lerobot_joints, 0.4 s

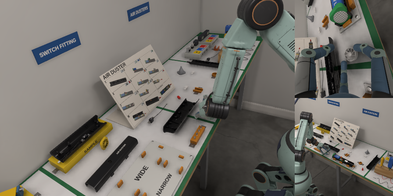R joints -43 29 131 -85 60 -14, 367 113 839, 56 -55 -61, -43 43 -79, 53, tips 0 -34 147, 30 17 147, -30 18 147. Torso joints 202. Base. Camera -105 837 1498, 65 -52 -55, -68 -72 -12
{"j1.pos": -43.2, "j2.pos": 29.2, "j3.pos": 131.2, "j4.pos": -85.4, "j5.pos": 59.5, "j6.pos": -13.9, "grip.pos": 37, "thumb_x.pos": 0.0, "thumb_y.pos": -34.4, "thumb_z.pos": 146.7, "index_x.pos": 29.9, "index_y.pos": 17.5, "index_z.pos": 146.7, "middle_x.pos": -29.6, "middle_y.pos": 17.5, "middle_z.pos": 146.5, "t1.pos": 202.0, "forward.pos": 0.0, "left.pos": 0.0, "turn_left.pos": 0.0}

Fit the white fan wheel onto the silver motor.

{"j1.pos": -43.0, "j2.pos": 31.0, "j3.pos": 130.9, "j4.pos": -86.6, "j5.pos": 59.3, "j6.pos": -12.2, "grip.pos": 37, "thumb_x.pos": 0.0, "thumb_y.pos": -34.5, "thumb_z.pos": 146.7, "index_x.pos": 29.9, "index_y.pos": 17.6, "index_z.pos": 146.7, "middle_x.pos": -29.7, "middle_y.pos": 17.6, "middle_z.pos": 146.5, "t1.pos": 202.0, "forward.pos": 0.0, "left.pos": 0.0, "turn_left.pos": 0.0}
